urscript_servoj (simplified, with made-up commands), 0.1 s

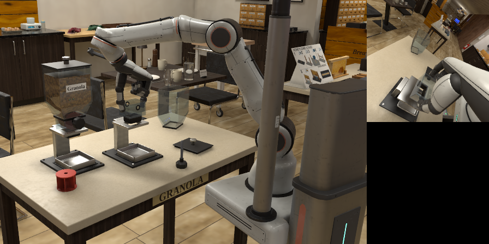R joints -39 25 76 -72 118 77, 574 253 1063, -1 1 -100, 23 -97 -1, 50, tips 22 17 177, 22 114 178, 9 65 89, -15 61 79, -31 59 72. Torso joints 473. Camera -812 937 1506, 79 -53 -31, -55 -84 3
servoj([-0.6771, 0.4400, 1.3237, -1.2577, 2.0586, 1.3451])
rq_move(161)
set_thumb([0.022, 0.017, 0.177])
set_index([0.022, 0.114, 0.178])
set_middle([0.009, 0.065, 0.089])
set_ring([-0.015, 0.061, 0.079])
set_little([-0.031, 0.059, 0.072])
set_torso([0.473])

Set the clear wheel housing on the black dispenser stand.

servoj([-0.6783, 0.4443, 1.3441, -1.2387, 2.0270, 1.3777])
rq_move(189)
set_thumb([0.024, 0.050, 0.171])
set_index([0.025, 0.081, 0.172])
set_ring([-0.015, 0.062, 0.079])
set_little([-0.031, 0.059, 0.073])
